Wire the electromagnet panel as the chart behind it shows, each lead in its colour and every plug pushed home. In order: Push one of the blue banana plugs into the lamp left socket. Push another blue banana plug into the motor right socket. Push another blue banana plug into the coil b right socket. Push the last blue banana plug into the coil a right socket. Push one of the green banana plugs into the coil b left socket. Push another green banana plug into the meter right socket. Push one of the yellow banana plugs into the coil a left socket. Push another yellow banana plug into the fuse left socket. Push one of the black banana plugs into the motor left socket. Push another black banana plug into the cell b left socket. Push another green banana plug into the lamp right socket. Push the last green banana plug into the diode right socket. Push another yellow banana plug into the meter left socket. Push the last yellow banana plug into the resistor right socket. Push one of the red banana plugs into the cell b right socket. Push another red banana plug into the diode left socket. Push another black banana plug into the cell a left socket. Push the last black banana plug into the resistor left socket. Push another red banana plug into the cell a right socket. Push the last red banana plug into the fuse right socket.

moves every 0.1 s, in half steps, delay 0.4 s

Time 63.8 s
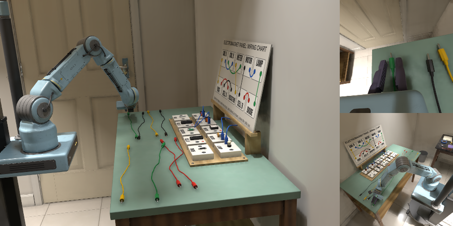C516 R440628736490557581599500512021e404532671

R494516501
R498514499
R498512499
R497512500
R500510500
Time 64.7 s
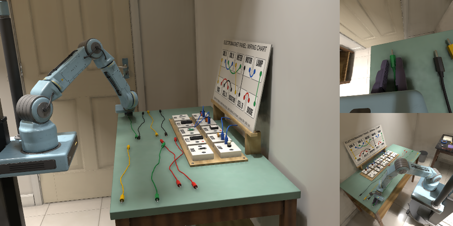C516 R438633736489557582599500513017e404536674

hold
hold
R500504500500500500500
hold
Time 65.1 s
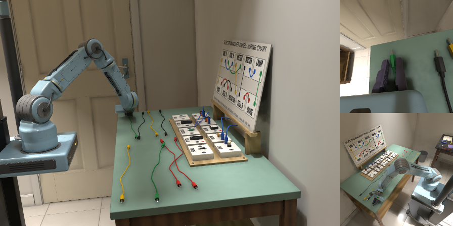C516 R438633736489557581599500513013e404536674

hold
hold
R508492493496496499500
R516480487491492498500
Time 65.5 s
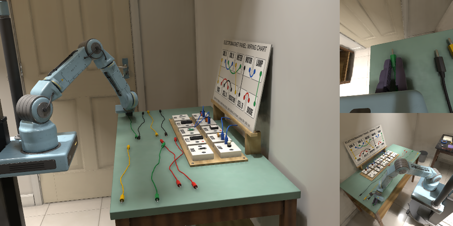C516 R438633736489557582599500513011e404536674

R521472481487486497500
R527470476483482496500
R540466466478478495500
R549464455477474494500
R557462448475474493500
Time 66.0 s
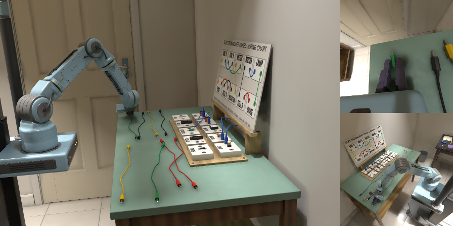C516 R440631735487559579599500516011e405534672

R561460444475474490500
R566460440476474488500
R572460437476474488500
R575462432477474487500
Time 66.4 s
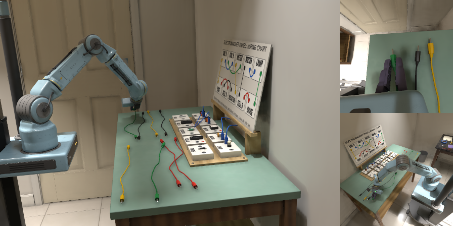C516 R448624727478571567595500531011e407531668

R575462432477474487500e528514484
R575464432479474485500e531518484
R578466432480474484500e535520482
R578470432481474482500
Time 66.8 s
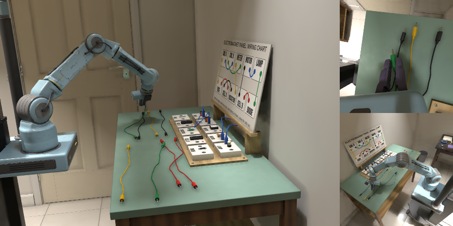C516 R462615715473584548587500549011e411530664

R580472433481474482500
R577476434482474481500
R576478435484474479500
R573482438484474479500
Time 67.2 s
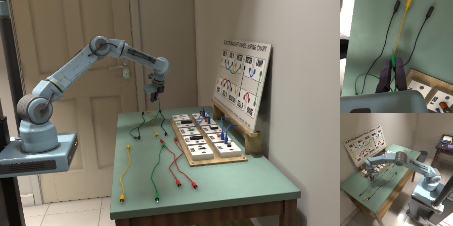C516 R479607700476593528576500565011e418533660

R572486443485474477500
R568490444488474477500
R564492446488474477500
R562496452489474476500
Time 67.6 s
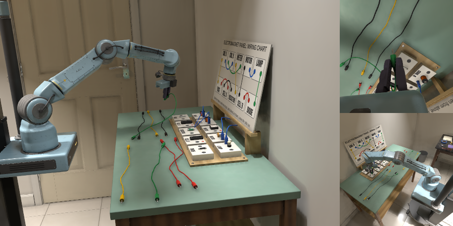C516 R495601685486598511562500579011e426538655

R557502458490476474500
R551506462490476474500
R549508465490474474500
R545512470493474474500
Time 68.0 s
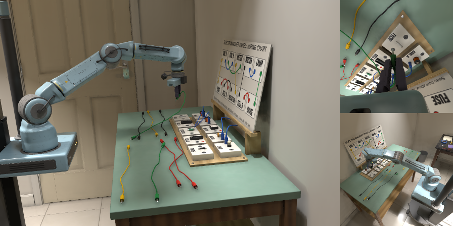C516 R510599673501600499545500590011e432542650

R540516476496474473500
R535518479497474472500
R531522484499474473500
R527526486500476472500
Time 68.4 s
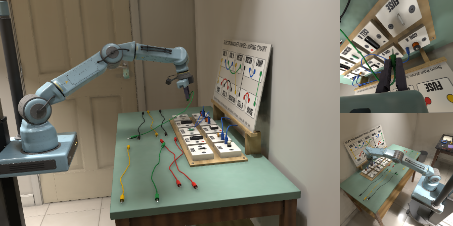C516 R522599664520598494527501596011e433542648

R524528489501476473500
R522534492502482476500
R521540496501490480500
R517542498
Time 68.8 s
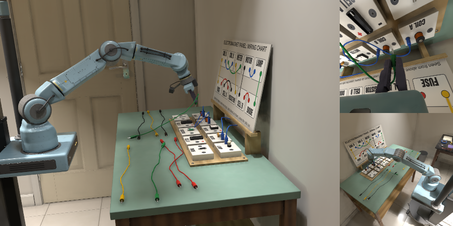C516 R530603659540592497507500600011e432539646

R513536500501498496500
R509526502
R504516501
hold
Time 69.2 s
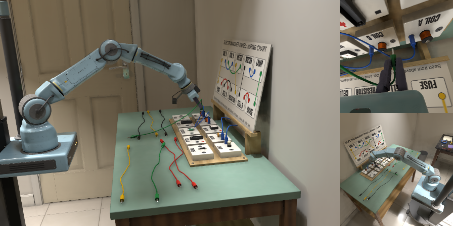C516 R536611657555583504493500600011e433538643

hold
hold
hold
hold
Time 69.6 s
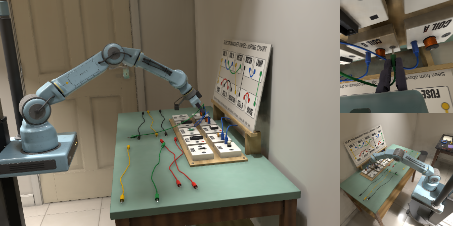C516 R538616657557582504492500600011e436541643

R506500499
R510502500
R511504499
R508504499
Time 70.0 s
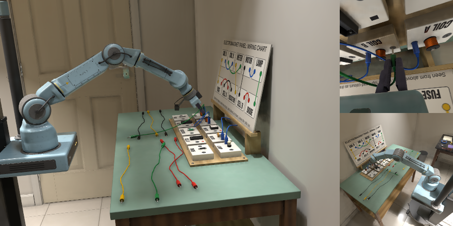C516 R538617657557582504492500600011e436542643

R504506501
R502508501
R502510501
R500510500
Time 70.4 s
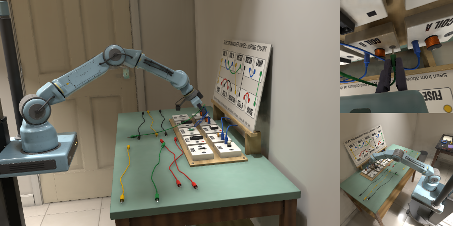C516 R540617657557582504492500600011e437543642

R500510500
R500508500
R500508500
hold
